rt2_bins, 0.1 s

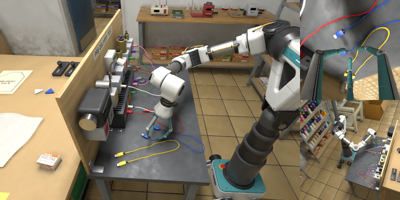R 566 53 36, 26 6 -96, -24 97 0, 40, tips 0 -23 199, 28 16 200, -20 12 199. Base. Camera 561 629 740, 3 -77 -64, -100 -4 1

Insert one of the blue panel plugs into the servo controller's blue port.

0 126 122 130 128 118 118 203 128 128 128 128 128 128 128 128 128 128 128 128
